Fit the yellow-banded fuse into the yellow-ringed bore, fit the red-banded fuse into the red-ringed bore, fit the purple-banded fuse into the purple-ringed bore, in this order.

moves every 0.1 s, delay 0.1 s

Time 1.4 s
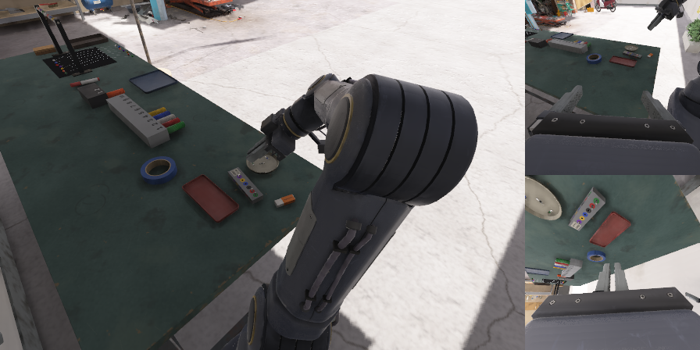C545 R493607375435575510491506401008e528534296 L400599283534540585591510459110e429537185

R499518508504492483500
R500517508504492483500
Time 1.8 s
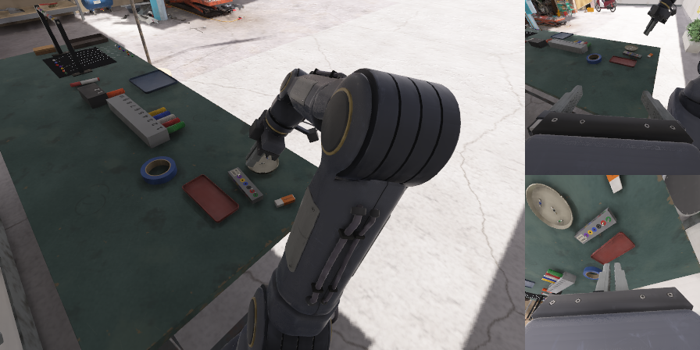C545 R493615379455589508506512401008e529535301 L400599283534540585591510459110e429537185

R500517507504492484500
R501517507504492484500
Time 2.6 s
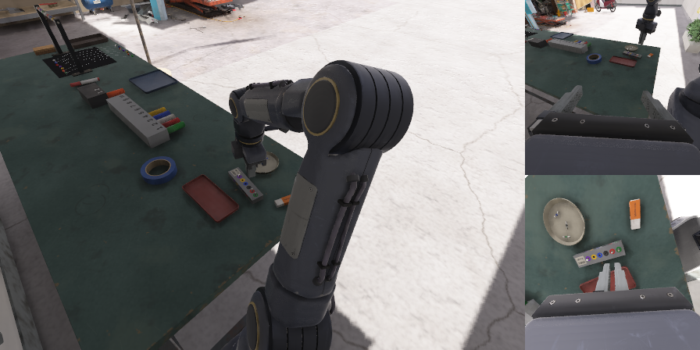C545 R493631385501599512537510408008e526538315 L400599283534540585591510459110e429537185

R503517504504492484500
R503517503504492484500
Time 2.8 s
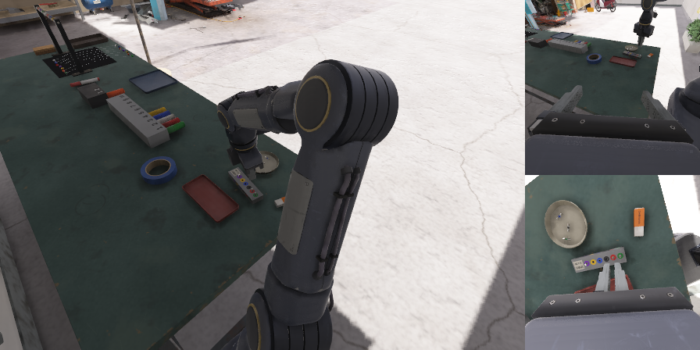C545 R493635386512598515543508410008e525540319 L400599283534540585591510459110e430537185

R503516502504492484500
R504513502503493485500
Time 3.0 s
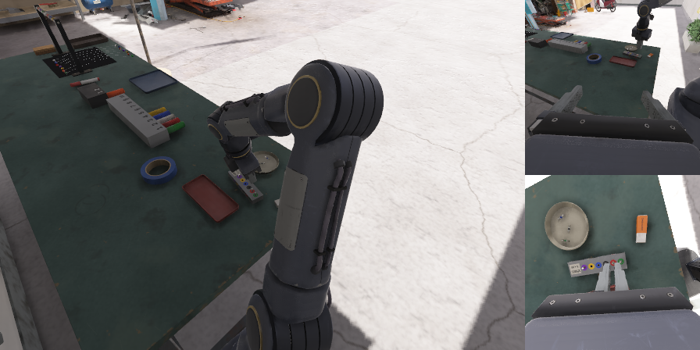C545 R494639387523596519550505413008e523541323 L400599283534540585591510459110e430537185

R503510501502495489500
R501506500502497494500
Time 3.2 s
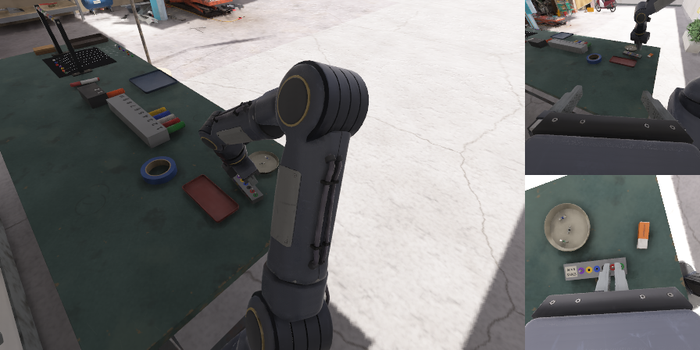C545 R494642388532592522554501416008e520543327 L400599283534540585591510459110e430537185

R501503499501498497500
R501501499
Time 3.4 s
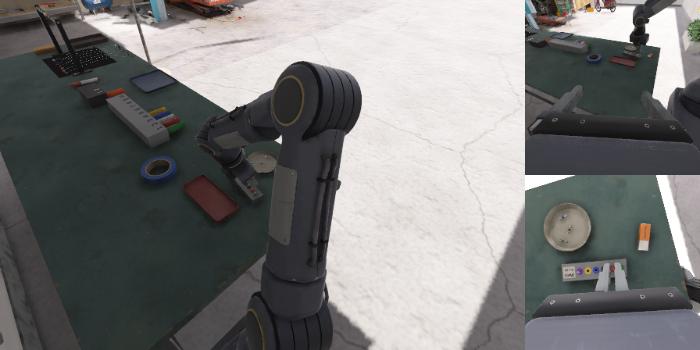C545 R493644384535591524556500417008e517544324 L398599279534540585590510459110e427537181

hold
hold
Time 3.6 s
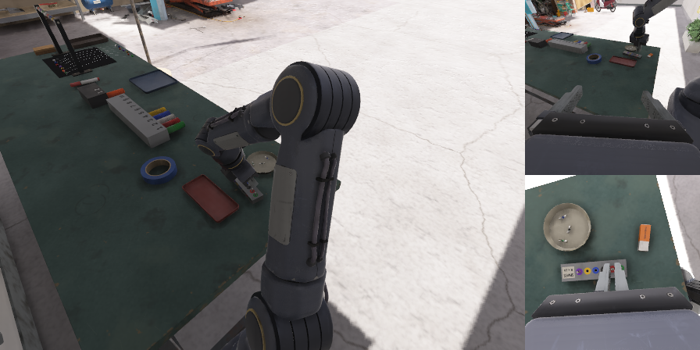C545 R495644388535591524556500417008e518544329 L400599282534540585591510459110e430537185

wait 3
R501498499
hold
R501499498
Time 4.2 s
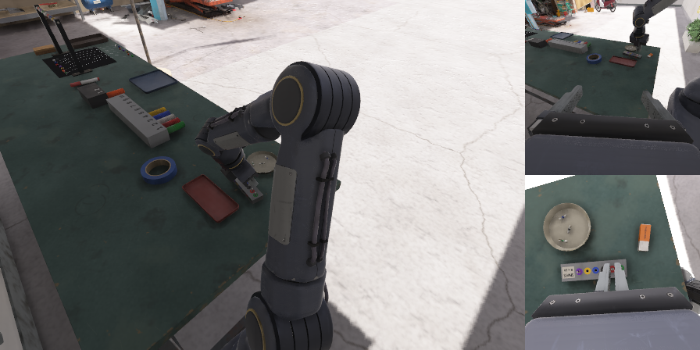C545 R493644384535591524556500417008e517545324 L398599279534540585590510459110e427537181

hold
R501499499
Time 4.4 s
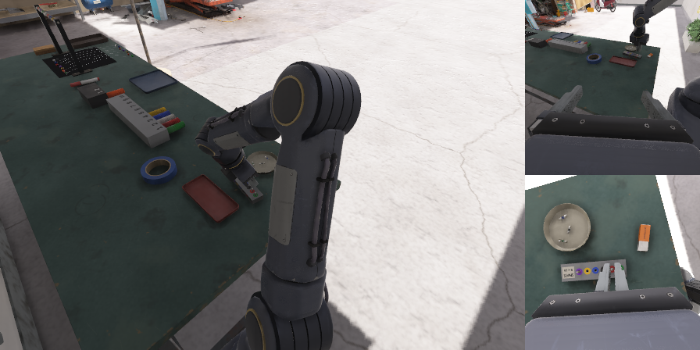C545 R495644388535591524556500417008e518544329 L400599283534540585591510459110e430537185

hold
R500504500
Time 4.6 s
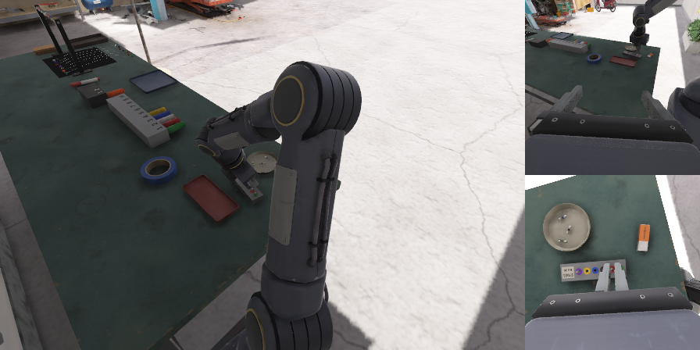C545 R495644388535591524556500417008e518544329 L400599282534540585591510459110e430537185

R499511501
R499513501
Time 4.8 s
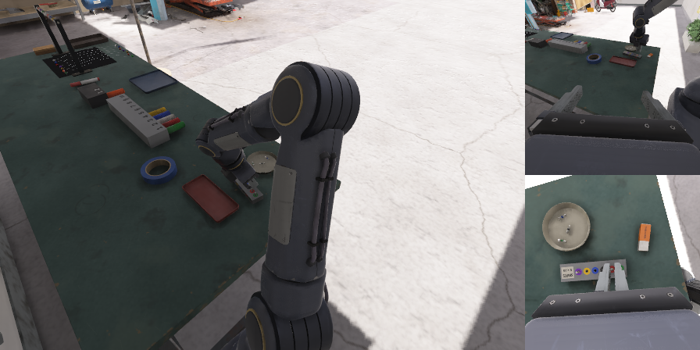C545 R495645388535591524556500417008e518544329 L400599283534540585591510459110e430537185

R499510500
R500507499
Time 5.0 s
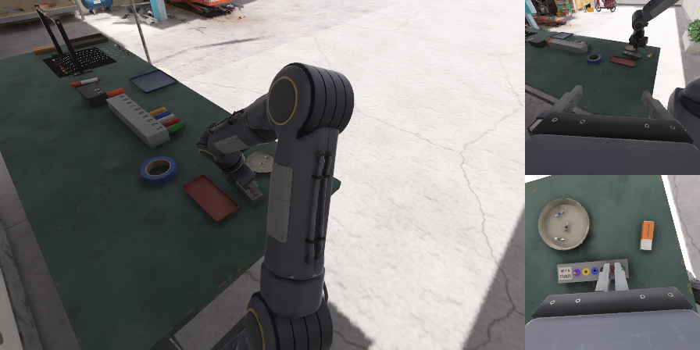C545 R493649384535591523556500417008e515546327 L398599279534540585590510459110e427537181

R500505498
R500503499
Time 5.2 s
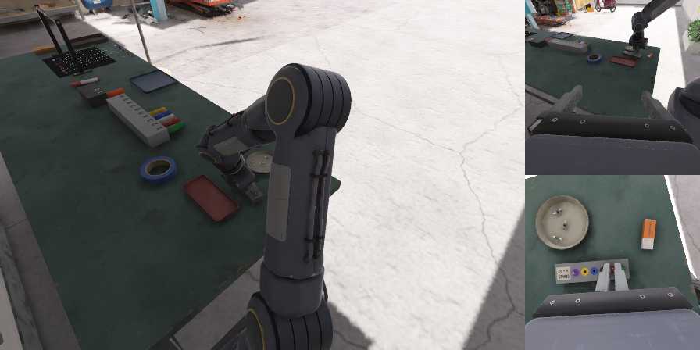C545 R493650384535591523556500417008e515546327 L398599279534540585590510459110e427537181

hold
hold
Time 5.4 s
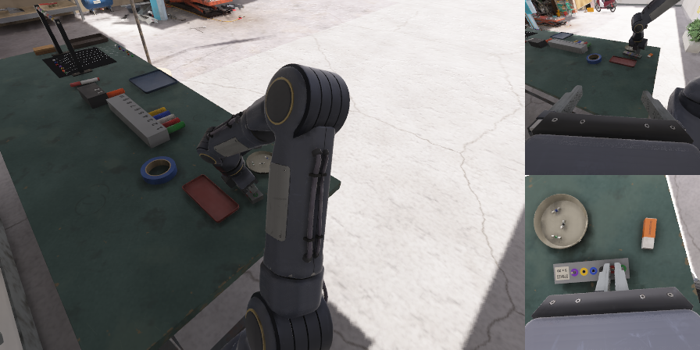C545 R494650388535591524556500417008e516546332 L400599282534540585591510459110e430537185

R501499499500500501492
hold
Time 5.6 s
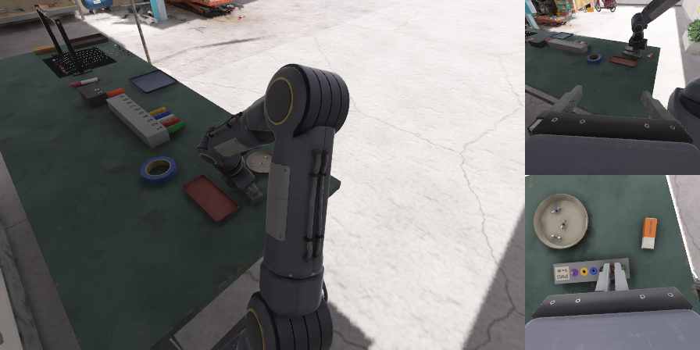C545 R493651384535591523556500417008e515547328 L398599279534540585590510459110e427537181

hold
hold
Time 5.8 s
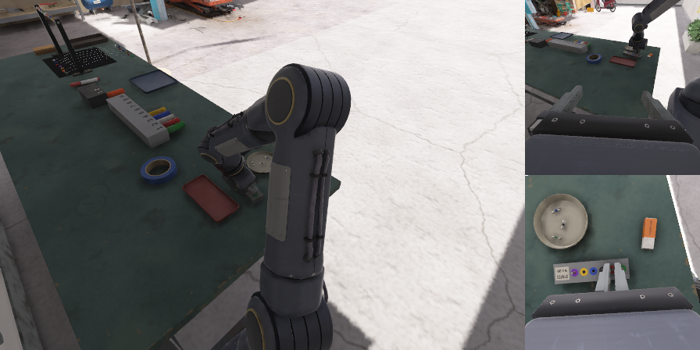C545 R494650388534591524556500417008e516546332 L400599282534540585591510459110e430537185

hold
hold
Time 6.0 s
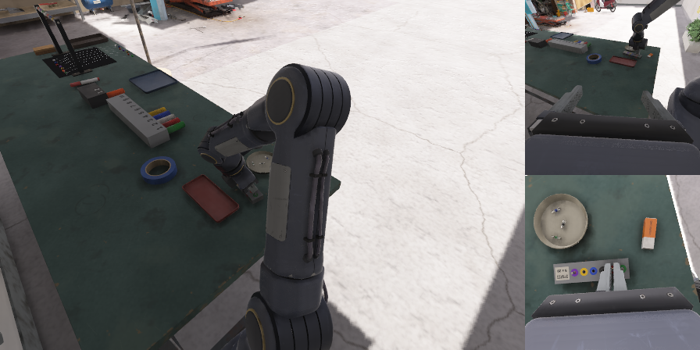C545 R493651384535591523556500417004e515547328 L398599279534540585590510459110e427537181

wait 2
R500495499
R500490499
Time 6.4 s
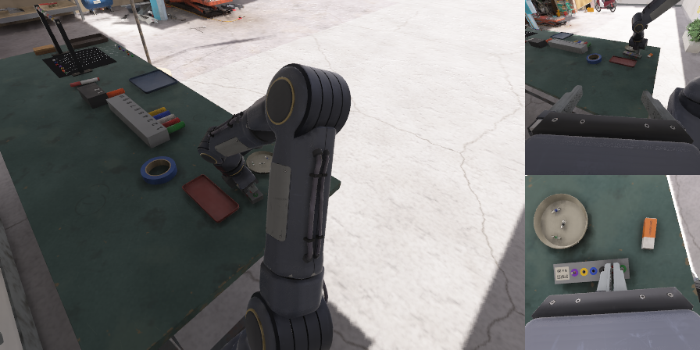C545 R493651384535591523556500417004e515547328 L398599279534540585590510459110e427537181

R500487499
R500487500
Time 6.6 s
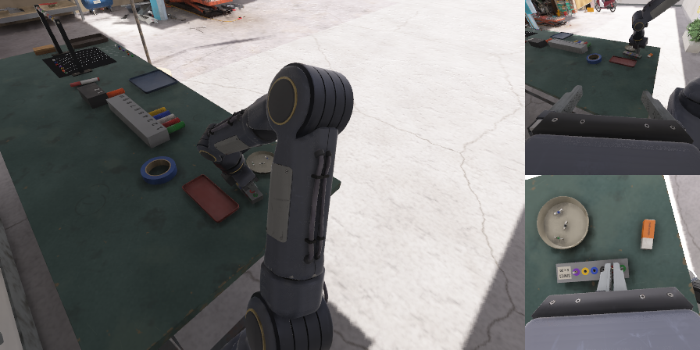C545 R493648384534591523556500417004e515546327 L398599279534540585590510459110e427537181

R497489505
R492493512e498505508
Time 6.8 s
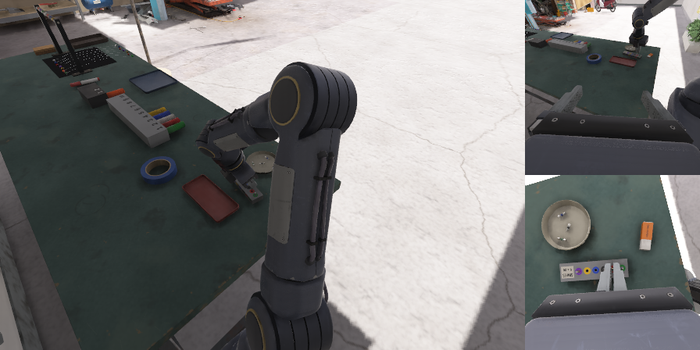C545 R494645388534591524556500417004e518545330 L400599282534540585591510459110e430537185

R488497518e494510515
R486499523
